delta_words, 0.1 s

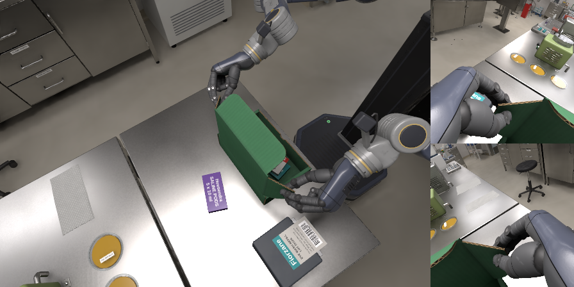R -44 542 398, -23 57 -79, -96 0 28, 0, tips 14 42 124, 24 54 126, 6 55 126, -10 43 56, -22 42 51. L 101 542 151, -80 57 17, 22 1 98, 0, tips 15 -42 123, 23 -53 125, 10 -55 125, -10 -43 56, -22 -42 51. Base. Camera 1617, -10 89 45, 99 11 0

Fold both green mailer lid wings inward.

R right 17 down 3 near 11 tipnear 2 cw 7 tipleft 1t503520492i498489496m499487494r500500500l501500500 L left 1 down 3 away 21 tipaway 1 ccw 8 tipleft 2t503482492i498507497m496514492r500500500l500500500 B500500500
